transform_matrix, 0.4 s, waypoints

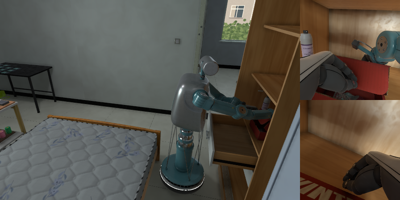R 744 -29 227, 8 37 -92, 100 -5 7, 0, tips 15 43 124, 21 54 125, 5 50 125. L 563 -29 305, 53 -55 -64, -79 -59 -15, 0, tips 15 -43 125, 21 -54 125, 4 -50 125. Base. Camera -20 -1565 1118, -19 88 -44, 98 22 1
right matrix: 0.024 0.996 0.083 0.744 0.925 -0.054 0.375 -0.029 0.378 0.068 -0.923 0.227; gripper: 0.000; thumb: 0.015 0.043 0.124; index: 0.021 0.054 0.125; middle: 0.005 0.050 0.125
left matrix: 0.299 -0.792 0.532 0.563 -0.590 -0.592 -0.549 -0.029 0.750 -0.150 -0.645 0.305; gripper: 0.000; thumb: 0.015 -0.043 0.125; index: 0.021 -0.054 0.125; middle: 0.004 -0.050 0.125
base: 0.000 0.000 0.000

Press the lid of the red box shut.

right matrix: 0.001 0.999 0.036 0.738 0.934 -0.014 0.357 -0.027 0.358 0.033 -0.933 0.242; thumb: 0.015 0.046 0.123; index: 0.021 0.052 0.124; middle: 0.004 0.048 0.124
left matrix: 0.308 -0.793 0.526 0.564 -0.587 -0.593 -0.551 -0.029 0.749 -0.139 -0.648 0.304; thumb: 0.015 -0.048 0.123; index: 0.021 -0.051 0.124; middle: 0.004 -0.048 0.125
